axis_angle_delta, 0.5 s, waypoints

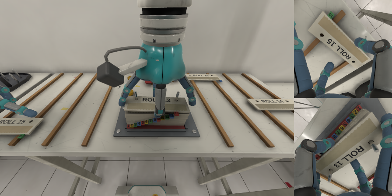R 317 -22 71, 0 -1 -100, 100 -1 0, 45, tips 0 -29 123, 80 0 120, 0 30 123, -80 0 119. L 295 353 47, 0 0 -100, -100 -2 0, 56, tips 0 35 123, 95 0 110, 0 -35 123, -93 0 111. Base. Head 0 43. Camera 159 0 233, 73 0 -68, 0 -100 0

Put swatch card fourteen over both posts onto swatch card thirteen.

right position: 1.0 -6.0 5.0; rotation: 0.01 1.00 0.08 0.4; gripper: 5.7; thumb: 0.0 -0.7 0.0; index: 1.2 0.0 -0.8; middle: 0.0 0.6 0.0; ring: -1.1 0.0 -0.8
left position: 0.0 -0.1 0.0; rotation: -0.82 -0.20 0.54 0.4; gripper: 5.6; thumb: 0.0 0.0 0.0; index: 0.2 0.0 -0.1; middle: 0.0 0.0 0.0; ring: -0.3 0.0 -0.3
base: 0.1 0.0 0.0
head: 0.1 0.0
